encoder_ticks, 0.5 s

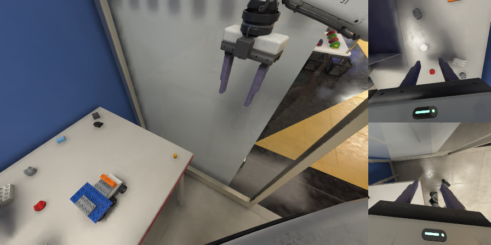R joints 105 51 -83 99 -77 106 -69, 450 -260 308, 0 0 -100, -87 -50 0, 76. L joints 109 97 -116 109 -94 84 -32, 331 499 117, 0 -1 -100, 72 70 0, 61. Torso joints 397. Base. Head -15 47. Camera 147 -21 566, 66 -18 -73, -26 -97 0
3243,2628,1099,3178,1169,3257,1260,76,3285,3148,733,3293,979,3004,1680,61,397,0,0,2048,1877,2583

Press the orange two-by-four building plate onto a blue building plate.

3242,2628,1098,3178,1168,3256,1261,76,3315,3196,707,3060,979,2990,1399,61,398,0,0,2048,1879,2583
